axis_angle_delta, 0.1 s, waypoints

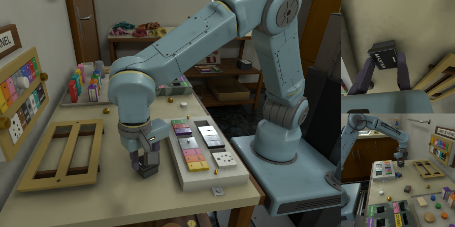R 567 194 36, 0 -1 -100, 89 46 0, 43. Camera 576 600 388, -17 -86 -48, -98 19 2

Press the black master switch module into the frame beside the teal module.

position: -0.1 -0.1 1.6; rotation: 0.98 -0.18 -0.08 0.5; gripper: 3.4
